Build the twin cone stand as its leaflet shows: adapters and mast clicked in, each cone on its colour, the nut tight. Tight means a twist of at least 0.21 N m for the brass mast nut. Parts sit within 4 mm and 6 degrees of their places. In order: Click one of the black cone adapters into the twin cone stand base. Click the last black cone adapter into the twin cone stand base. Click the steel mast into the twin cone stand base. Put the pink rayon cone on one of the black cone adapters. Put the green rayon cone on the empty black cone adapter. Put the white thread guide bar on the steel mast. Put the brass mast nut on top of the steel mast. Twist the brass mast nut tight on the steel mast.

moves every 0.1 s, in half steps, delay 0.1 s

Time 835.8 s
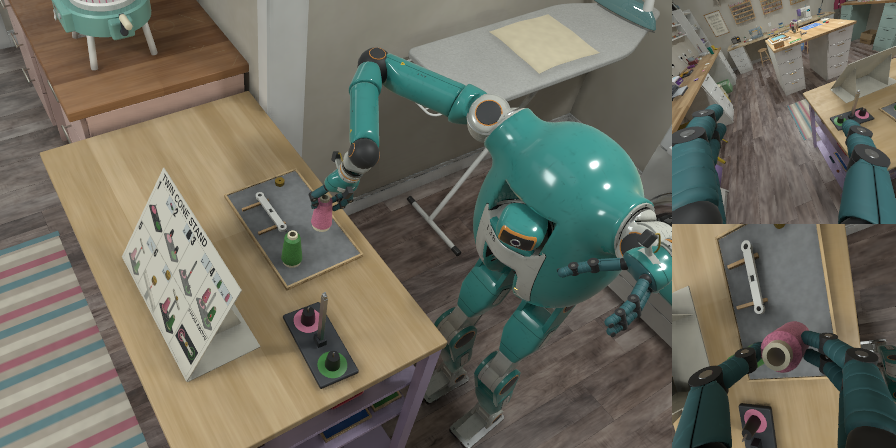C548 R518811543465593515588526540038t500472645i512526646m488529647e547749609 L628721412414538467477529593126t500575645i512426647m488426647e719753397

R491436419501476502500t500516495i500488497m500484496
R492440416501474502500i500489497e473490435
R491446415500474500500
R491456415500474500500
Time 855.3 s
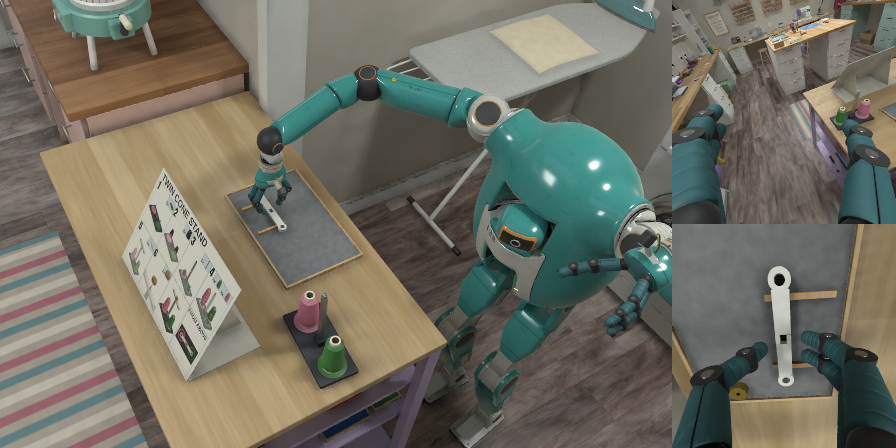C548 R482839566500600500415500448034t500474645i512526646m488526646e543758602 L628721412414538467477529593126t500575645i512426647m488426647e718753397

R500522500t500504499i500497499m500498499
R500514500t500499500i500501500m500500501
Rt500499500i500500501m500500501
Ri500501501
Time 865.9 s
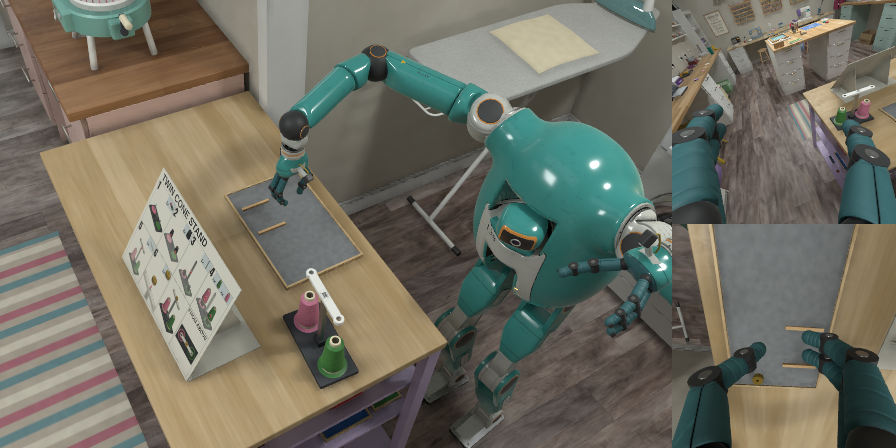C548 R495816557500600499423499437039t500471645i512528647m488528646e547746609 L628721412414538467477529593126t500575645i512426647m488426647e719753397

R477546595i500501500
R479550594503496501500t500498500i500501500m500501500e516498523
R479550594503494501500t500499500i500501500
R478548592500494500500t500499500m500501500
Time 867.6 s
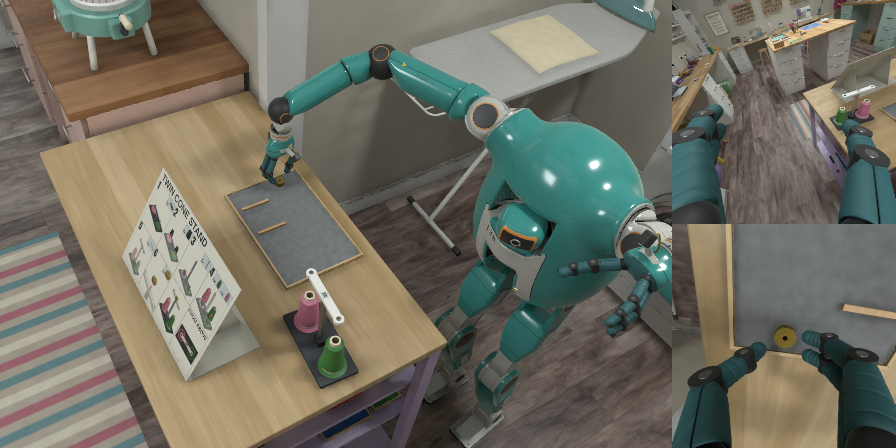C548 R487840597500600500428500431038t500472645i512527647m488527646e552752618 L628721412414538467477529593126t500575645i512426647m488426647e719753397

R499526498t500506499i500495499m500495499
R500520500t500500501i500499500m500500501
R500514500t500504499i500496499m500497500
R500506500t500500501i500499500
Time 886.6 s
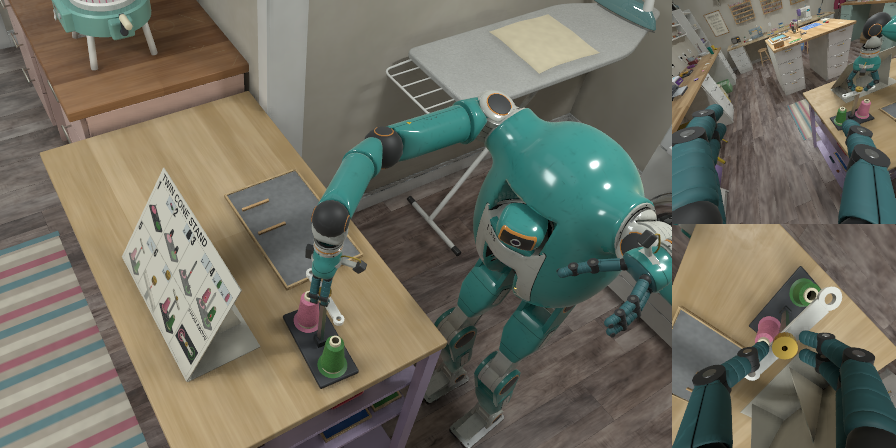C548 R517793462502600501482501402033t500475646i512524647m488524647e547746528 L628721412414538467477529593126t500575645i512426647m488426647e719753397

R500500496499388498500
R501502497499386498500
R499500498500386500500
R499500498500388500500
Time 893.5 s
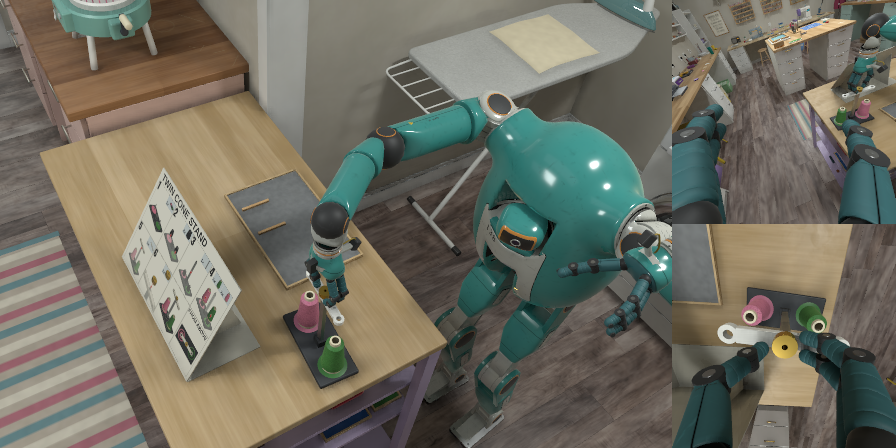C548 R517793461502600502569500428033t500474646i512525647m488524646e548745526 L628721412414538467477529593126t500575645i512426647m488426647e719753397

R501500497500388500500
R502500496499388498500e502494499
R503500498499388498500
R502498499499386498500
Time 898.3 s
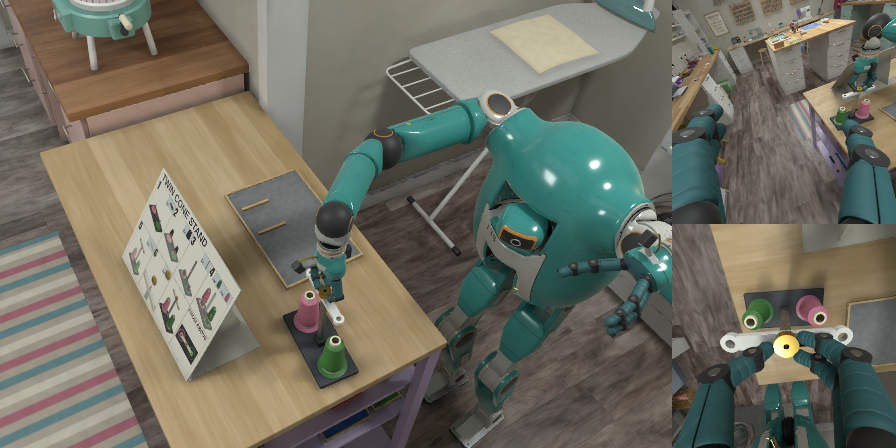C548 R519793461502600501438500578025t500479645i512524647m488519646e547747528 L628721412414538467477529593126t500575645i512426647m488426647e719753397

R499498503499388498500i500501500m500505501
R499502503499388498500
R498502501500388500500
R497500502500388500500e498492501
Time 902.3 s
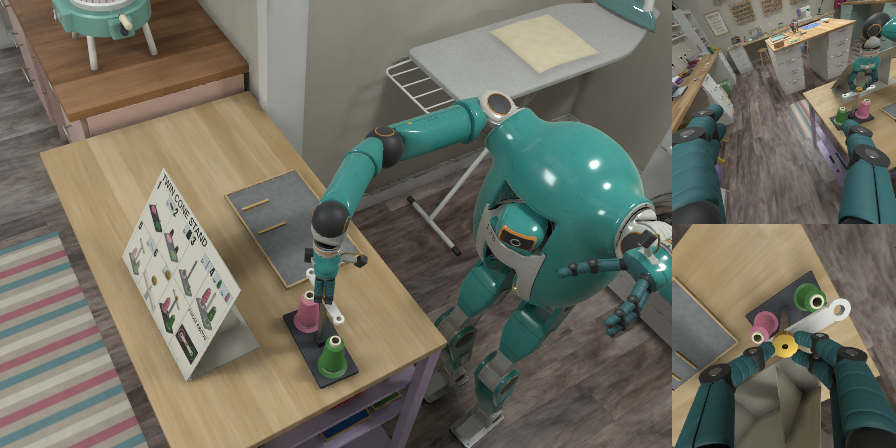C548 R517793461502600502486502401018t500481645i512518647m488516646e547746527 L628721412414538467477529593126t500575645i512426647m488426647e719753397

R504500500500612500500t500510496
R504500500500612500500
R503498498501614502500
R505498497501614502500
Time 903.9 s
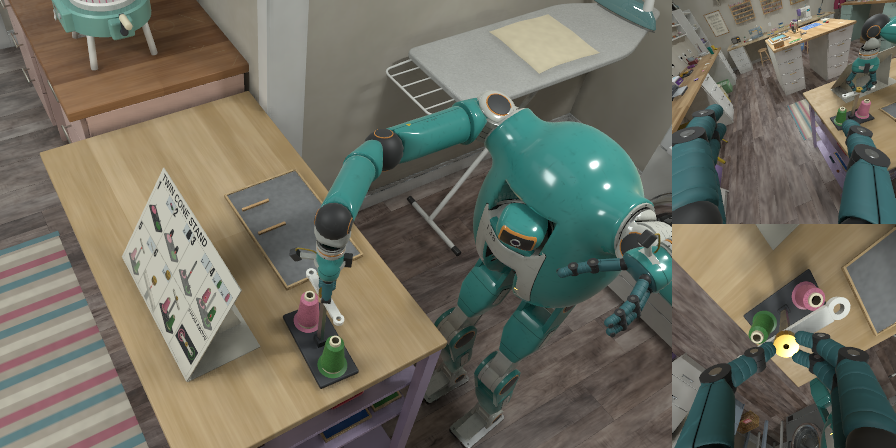C548 R519793460502600501506498600018t500483644i512519647m488516645e547747527 L628721412414538467477529593126t500575645i512426647m488426647e719753397

hold
Ri500494498m500497499
R500500500500496500500t500502499i500498499m500499499
R500500500500486500500t500500499i500501500m500501500
R498498501500452500500t500498500i500502500m500502500
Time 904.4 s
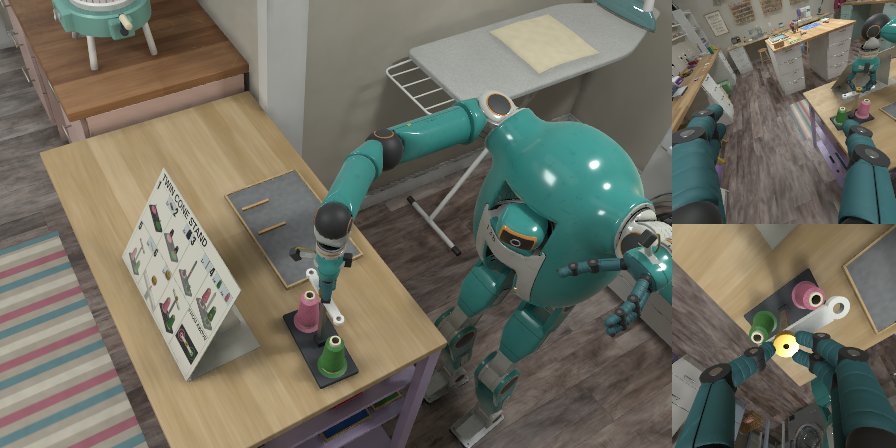C548 R519793460502600501506499600019t500482645i512520647m488517646e547747527 L628721412414538467477529593126t500575645i512426647m488426647e719753397

R499498503500418500500t500497500i500503500m500503500
R501500502499398498500t500496500i500504500m500504500e497494507
R499502503499390498500i500503500
R498500504499388498500t500497500i500501500m500503500
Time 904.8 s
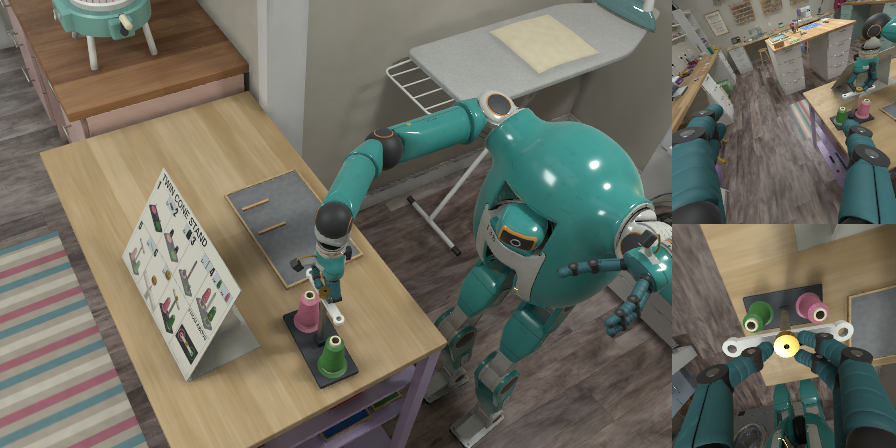C548 R519793461502600501455500589025t500479645i512524647m488520646e547747527 L628721412414538467477529593126t500575645i512426647m488426647e719753397

R499500503499388498500t500497500m500502500
R499500503499388498500t500498501m500502501
R499500503499388498500t500498501e500494504
R498500501499388498500m500502500
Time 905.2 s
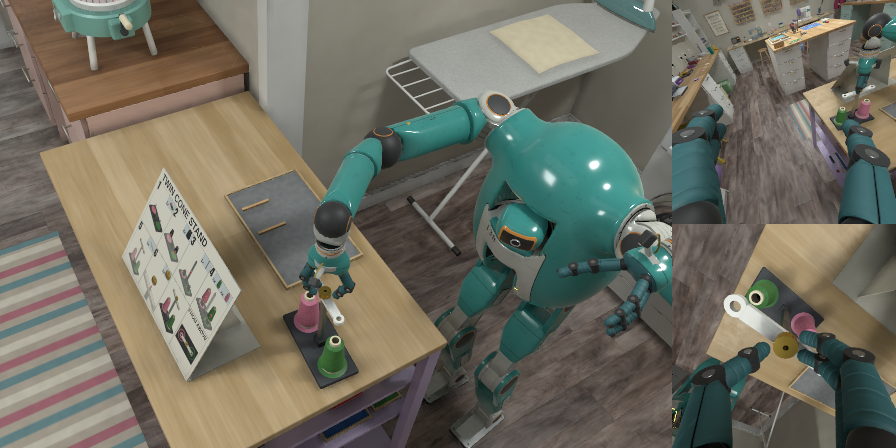C548 R518793461502600501401502517031t500475645i512525647m488523647e546746528 L628721412414538467477529593126t500575645i512426647m488426647e718753397

R498500501497388499500m500501500
R497502499499388498500
R496500500500388500500
R497498499499386498500
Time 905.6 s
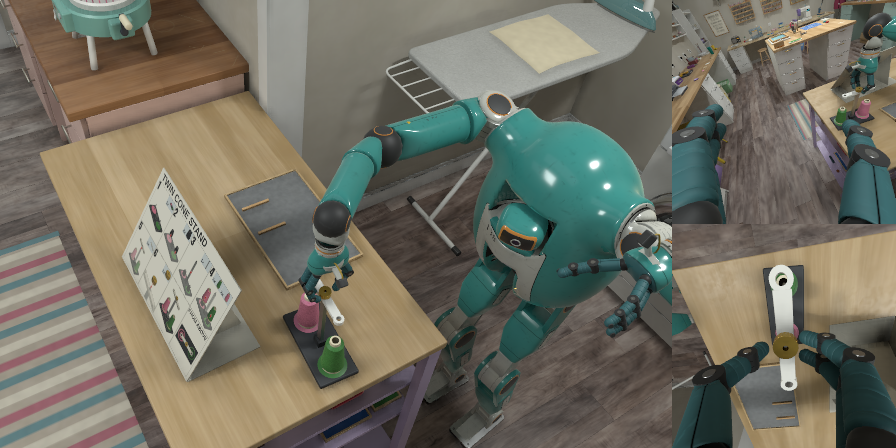C548 R518793462502600501415503447033t500475646i512525647m488524647e547746528 L628721412414538467477529593126t500575645i512426647m488426647e719753397

R497500499499386498500e503494498
R499500498499388498500
R498498497500388500500
R499502498499388498500
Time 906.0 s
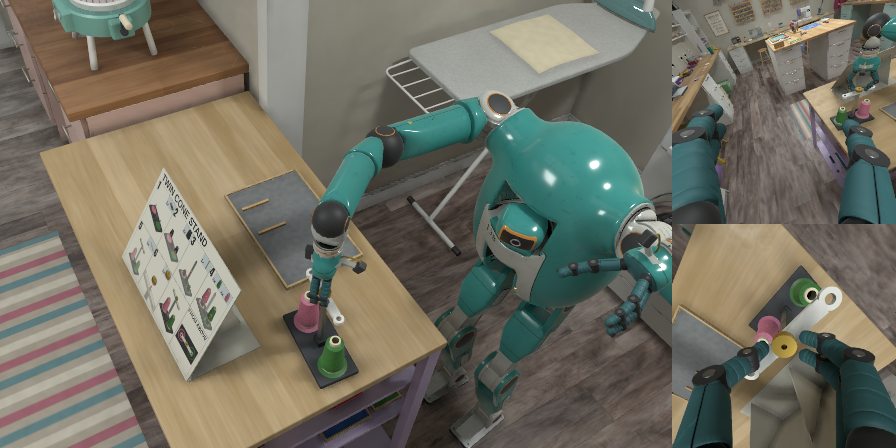C548 R517792461502600501483502402033t500475646i512525647m488524647e547745527 L628721412414538467477529593126t500575645i512426647m488426647e719753397

R499500498499388498500
R499500498499388498500
R500500496499388498500e502492496
R501500497500388500500
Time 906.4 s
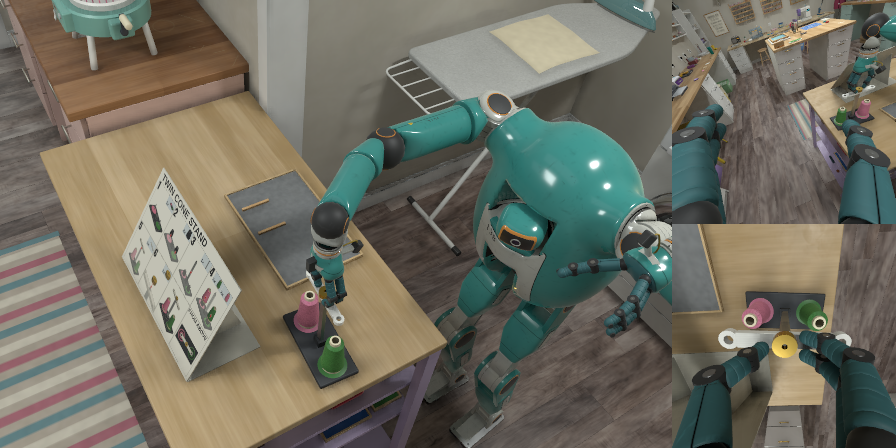C548 R517793461502600502561500421033t500475646i512525647m488524647e548746526 L628721412414538467477529593126t500575645i512426647m488426647e719753397

R501498497498388501500
R502498499499388498500
R502500499499388498500
R503500498499386498500
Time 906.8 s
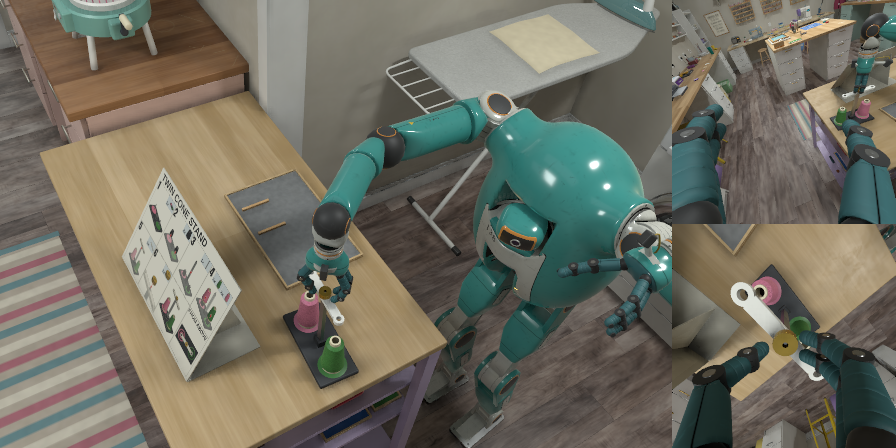C548 R517793460501600502600499492033t500475646i512525647m488524647e548745526 L628721412414538467477529593126t500575645i512426647m488426647e718753397

R502500499499388498500t500501500i500499500m500499500e501494502
R503500501500392500500t500504499i500496499m500497499
R503498501500402500500t500504500m500496500
R503502501499444498500t500505500i500494500m500495500
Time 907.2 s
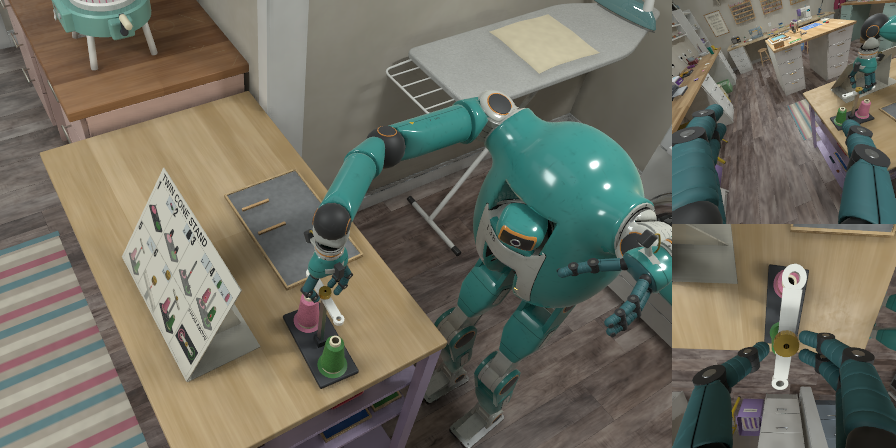C548 R518792460501600501574498568030t500476645i512524647m488524647e548745526 L628721412414538467477529593126t500575645i512426647m488426647e719753397

R500500500500494500500t500504500m500496500
R497500499500540500500t500501500i500499500m500499500
R499500498500574500500t500502499i500498499m500499499
R497500499501596502500t500506498i500495498m500496499
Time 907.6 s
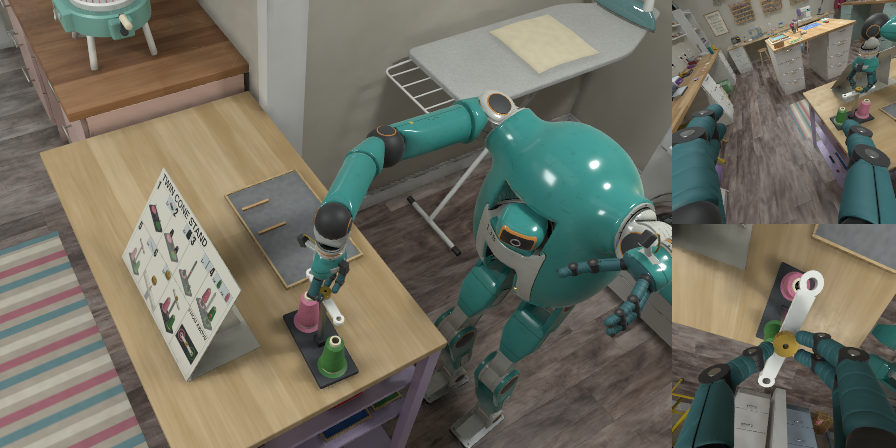C548 R518793460501600501565498576022t500481645i512521647m488519646e548745526 L628721412414538467477529593126t500575645i512426647m488426647e719753397

R497500499501606502500t500507497i500494498m500495498e502496499
R498500501501610502500
R498500501501612502500t500508498i500492498m500495499
R498500501501614502500
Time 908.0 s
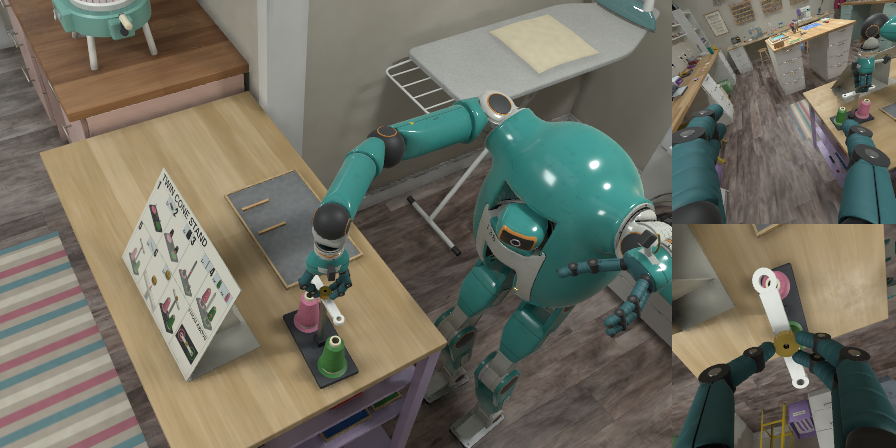C548 R517793460501600502599499511019t500482644i512520646m488516645e548745526 L628721412414538467477529593126t500575645i512426647m488426647e719753397

R499498503500614500500m500497500
R501500502500612500500t500509497m500497499e499498503
R501500502501612502500
R501500502501612502500t500510496
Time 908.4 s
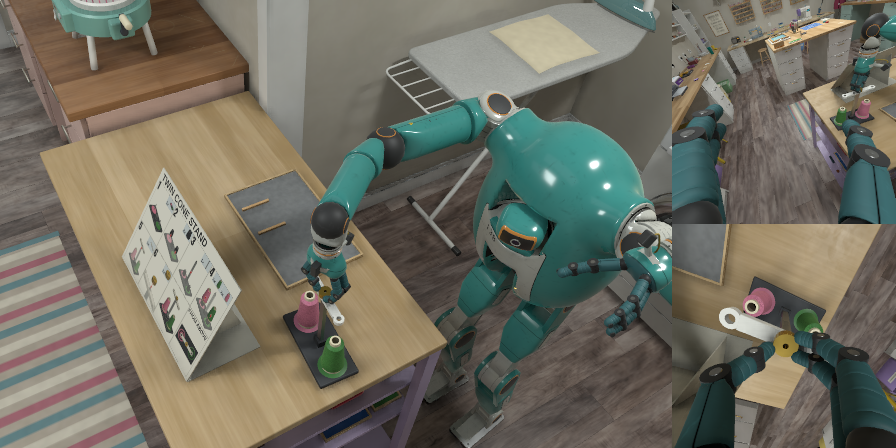C548 R517793461502600502575500433018t500482645i512519646m488515646e548745526 L628721412414538467477529593126t500575645i512426647m488426647e719753397

R501500502501612502500
R503500501501612502500
R503500501501612502500e496498505
R502500499500604500500
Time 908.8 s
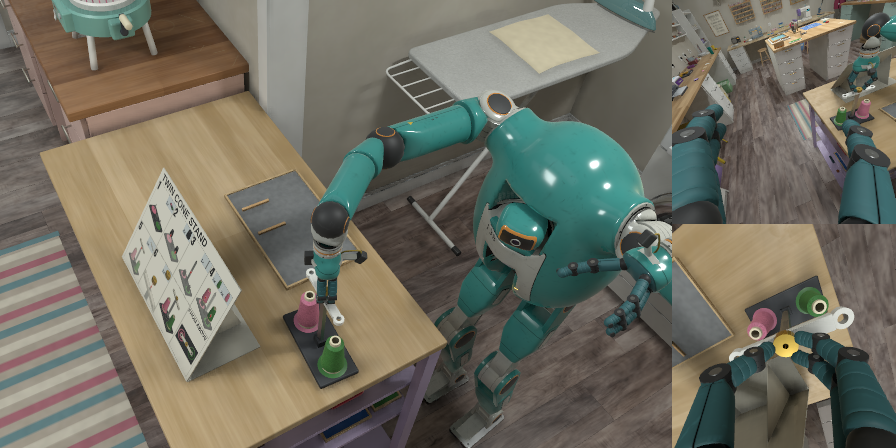C548 R517793462502600502501502400018t500482645i512519646m488515645e548746527 L628721412414538467477529593126t500575645i512426647m488426647e719753397

R502500499498588501500
R502500499498552501500
R501500497500518500500
hold
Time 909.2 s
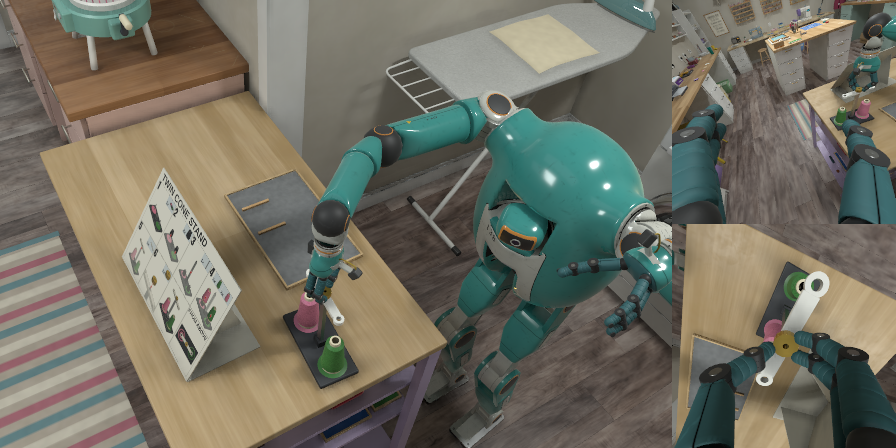C548 R518793462502600501443502418018t500482645i512519646m488515645e546746528 L628721412414538467477529593126t500575645i512426647m488426647e718753397

hold
R501500497500504500500t500512495i500491497m500495498
R502500496500512500500t500519491i500485494m500490496
R502500496500522500500t500521491i500484494m500488496
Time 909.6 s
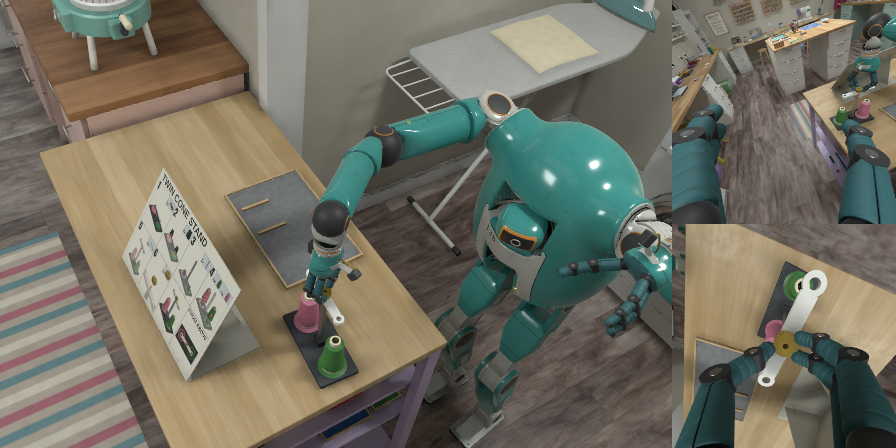C548 R518793462502600502441503419018t500482645i512519646m488515645e547746528 L628721412414538467477529593126t500575645i512426647m488426647e719753397

R502498496500530500500t500521490i500483494m500488496
R502498496501542502500
R502498496499554503500t500521490
R502498496498560501500
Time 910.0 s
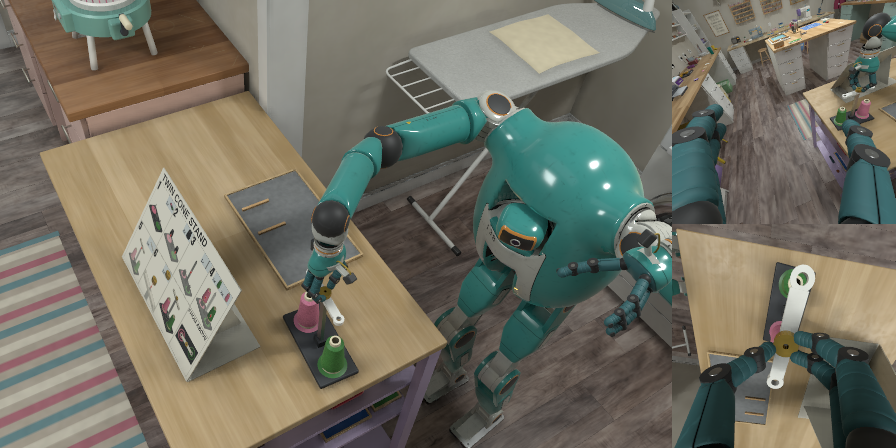C548 R518793462502600502421503439016t500482645i512518646m488514645e546747528 L628721412414538467477529593126t500575645i512426647m488426647e718753397

R502498496500562500500e502494499
R501498495500562500500
R501498495501562502500
R501498495500562500500
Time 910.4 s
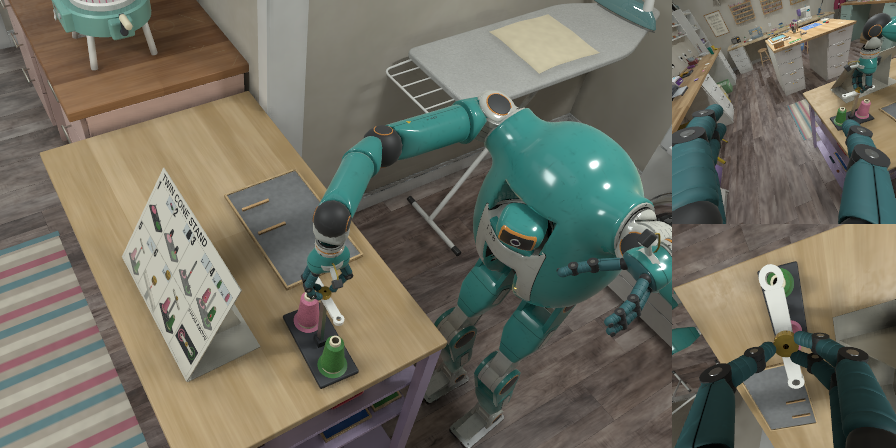C548 R518793462502600501403502475016t500483645i512518646m488514645e546746528 L628721412414538467477529593126t500575645i512426647m488426647e719753397

R500498496500562500500
R500498496498562501500
R500498496499562503500
R500498496501560502500
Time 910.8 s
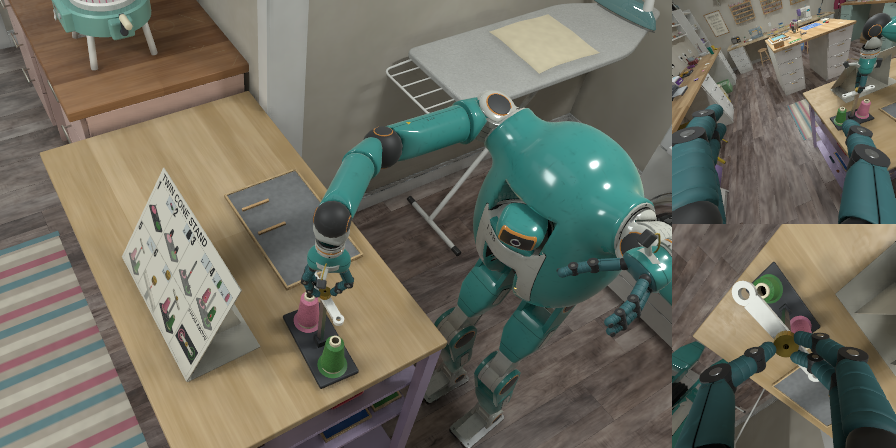C548 R518793462502600501402502521016t500483645i512518646m488514645e546747528 L628721412414538467477529593126t500575645i512426647m488426647e719753397

R500498496500560500500e502494496
R500498496500562500500
R500498496501562502500
R498498497501562502500
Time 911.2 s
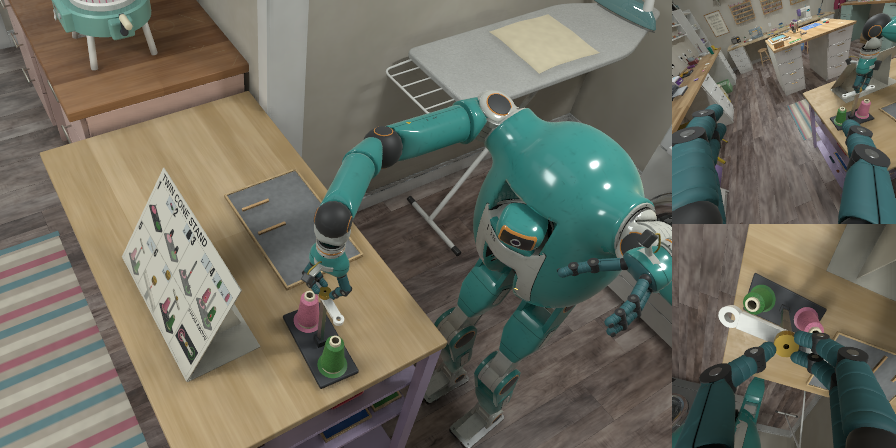C548 R519793461502600501421501562016t500483644i512519646m488514645e547747528 L628721412414538467477529593126t500575645i512426647m488426647e719753397

R498498497498562501500
R498498497498562501500
R498498497500562500500
R499498498501562502500
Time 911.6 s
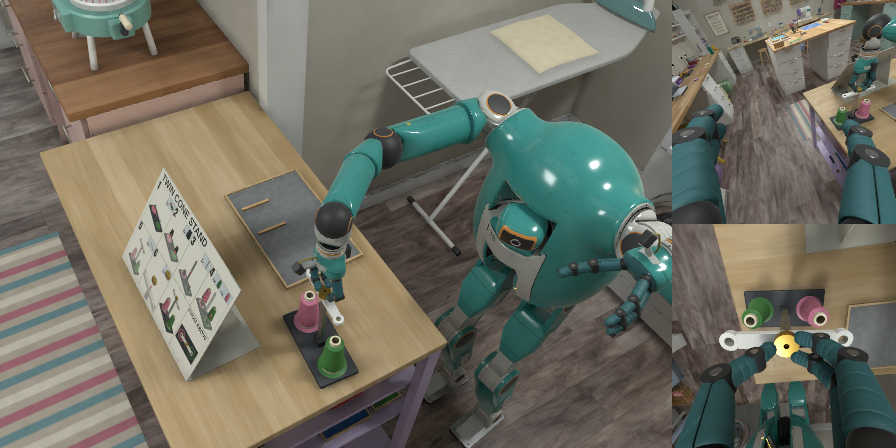C548 R519793461502600501457500590016t500483644i512519646m488515646e547747527 L628721412414538467477529593126t500575645i512426647m488426647e719753397

R499498498501560502500
R497498499500550500500t500518492i500484494m500490496e502494499
R497498499500538500500t500517493
R500498500500520500500t500519491i500483493m500488495
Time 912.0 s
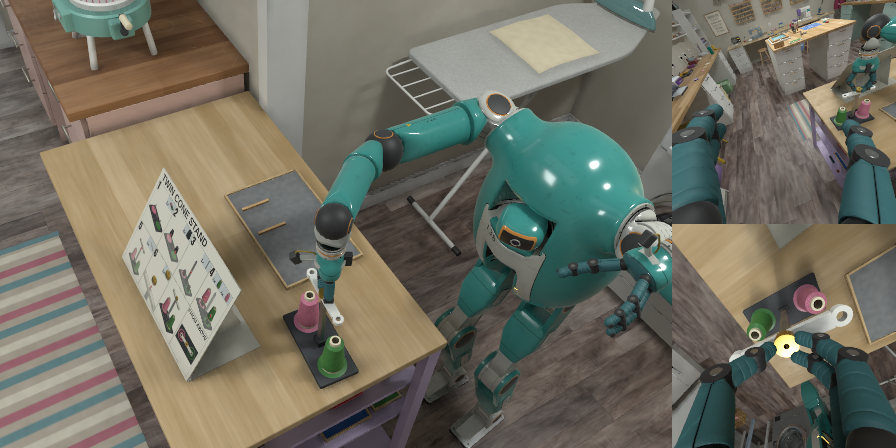C548 R519793460502600501498499600016t500483644i512519647m488515646e547747527 L628721412414538467477529593126t500575645i512426647m488426647e719753397

hold
R500498500500502500500
hold
hold
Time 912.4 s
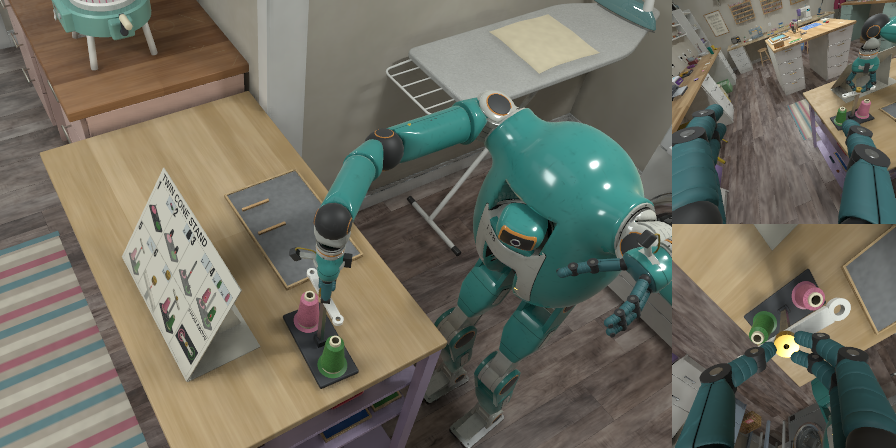C548 R518793460502600501507498600016t500483644i512519646m488515645e547747527 L628721412414538467477529593126t500575645i512426647m488426647e719753397

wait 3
R500496500
hold
hold
R500496500498498501500t500510496i500491497m500493498
R500496500498494501500t500499500i500499500m500499500
Rt500498500i500501500m500501500
Rt500498500i500502500m500503500
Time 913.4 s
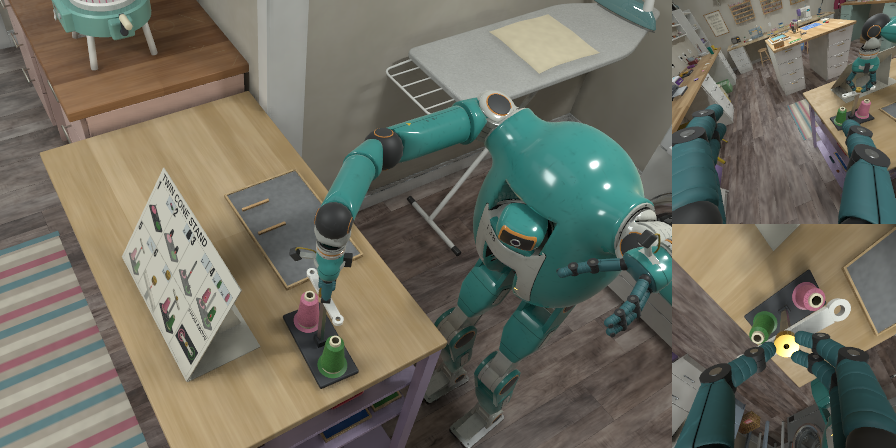C548 R518793460501600501505499600018t500482645i512519647m488515646e547747527 L628721412414538467477529593126t500575645i512426647m488426647e719753397

Rt500497500i500503500m500504500
Rt500494500i500506500m500508500
Rt500494500m500509500
Ri500503499m500506500
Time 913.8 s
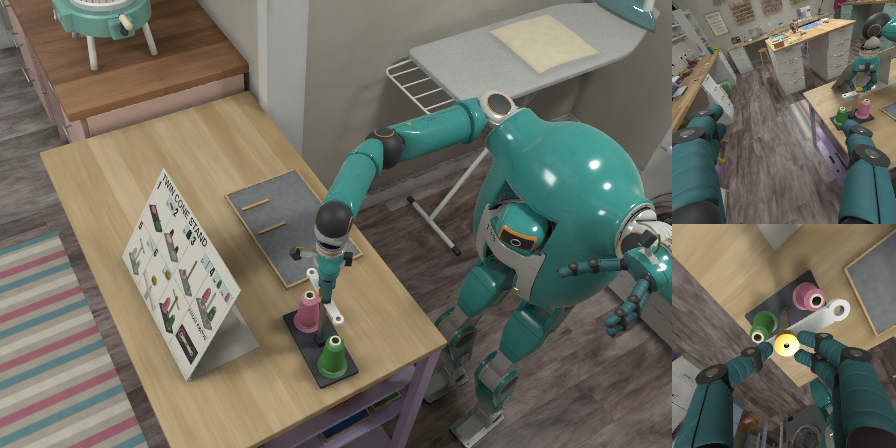C548 R518792460501600501505499600026t500478645i512523647m488520646e547747527 L628721412414538467477529593126t500575645i512426647m488426647e719753397

Rt500497500
hold
R500502500
hold
hold
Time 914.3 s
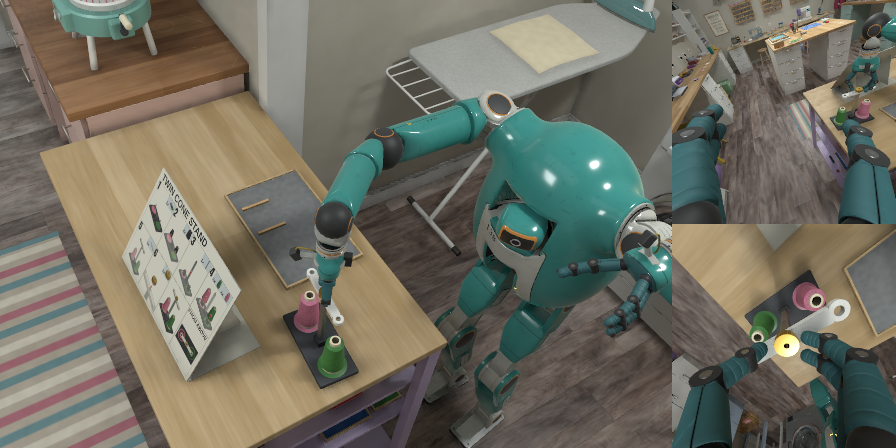C548 R518792460501600501505499600036t500473645i512526646m488526646e547747527 L628721412414538467477529593126t500575645i512426647m488426647e719753397

hold
R501500502502496499500t500502500i500498500m500498500
R501500502502488499500t500504499i500497499m500496499
R501500502502456499500t500501501i500498501m500499501
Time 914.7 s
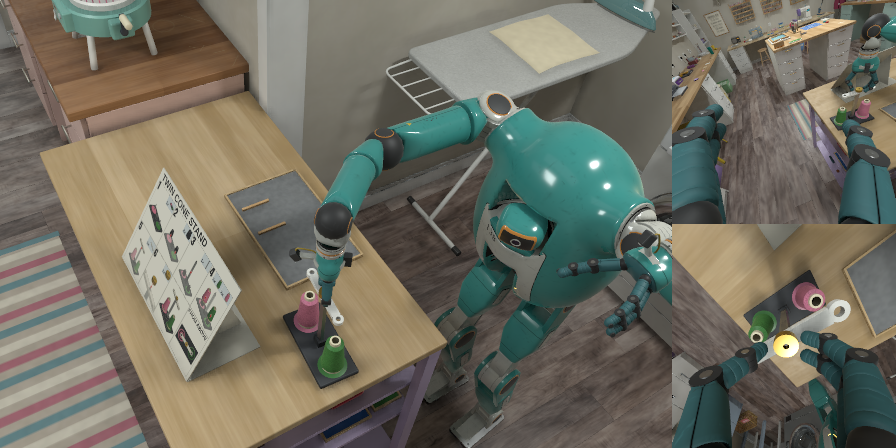C548 R519793461502600501502498600034t500474645i512525646m488525646e547747527 L628721412414538467477529593126t500575645i512426647m488426647e719753397

R501498502499422498500t500506499i500496499m500495499
R501498502499402498500t500499501i500501501m500501501
R499500503499392498500i500501500m500501500
R499500503499388498500e497494507
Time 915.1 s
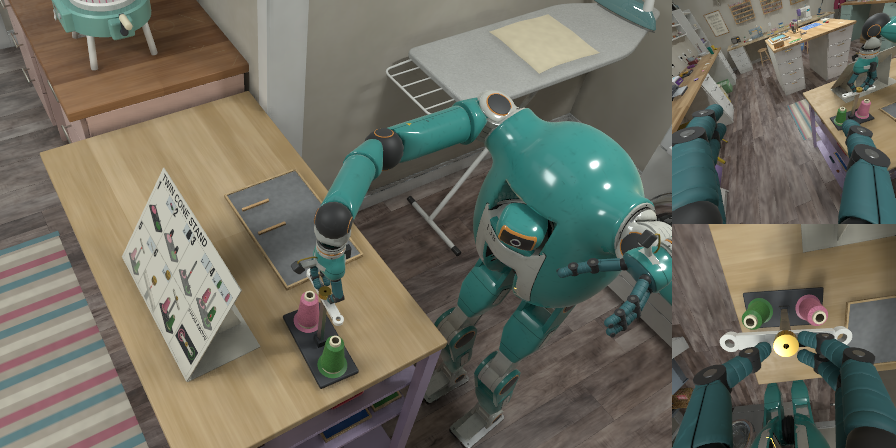C548 R519793461502600502447499585029t500476645i512524646m488523646e547747527 L628721412414538467477529593126t500575645i512426647m488426647e719753397

R499500503499388498500
R499500503500388500500
R499500503499390498500t500502500i500498500m500498500
R498500501499396498500t500506498i500497499m500496499
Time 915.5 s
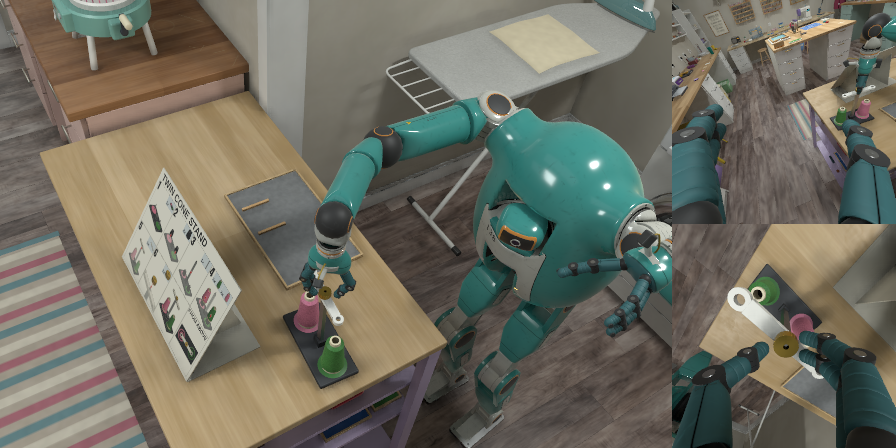C548 R519793462501600502400501508032t500475646i512524646m488524646e547747528 L628721412414538467477529593126t500575645i512426647m488426647e719753397

R498500501499408498500t500502500i500498500m500498500
R498500501500442500500t500506498i500496499m500495499
Rt500499501i500500501m500500501
R500500500t500498501
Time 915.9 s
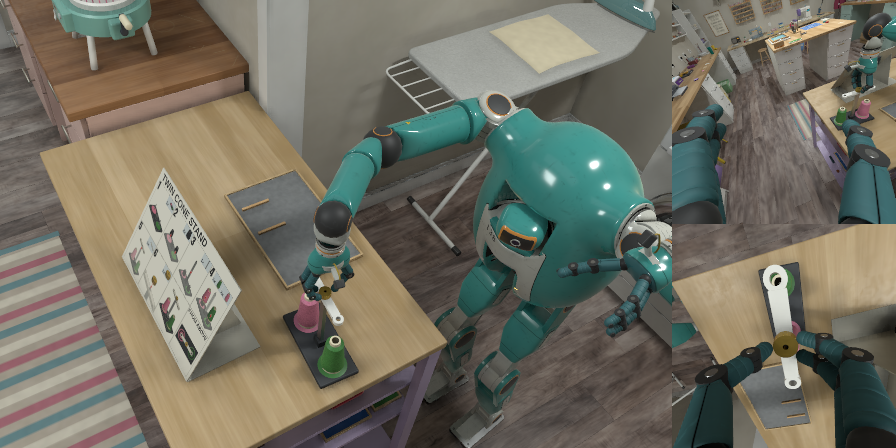C548 R518793462501600502407502464023t500480644i512521646m488520646e546747528 L628721412414538467477529593126t500575645i512426647m488426647e719753397

Ri500501501
Rt500503500i500496500m500496500
R500500500500506500500t500505500i500495500m500494500e501492502
R500500500500514500500t500505500i500495500
R500498500500526500500t500505500i500501500m500495500
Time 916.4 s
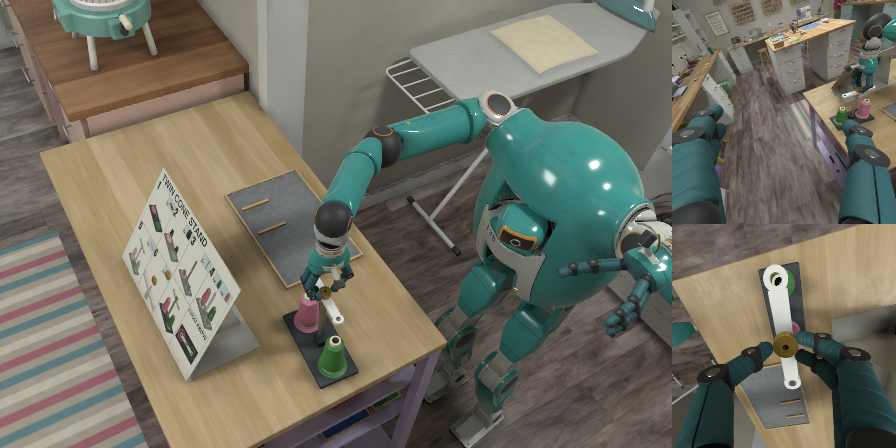C548 R518793462501600502406502466022t500480645i512520647m488518647e546746528 L628721412414538467477529593126t500575645i512426647m488426647e719753397

R502502499500540500500t500508497i500494498m500494498
R502500499500552500500t500515493i500487495m500488495
R501500497500558500500t500521489i500481493m500483492
R501500497498560501500m500485494
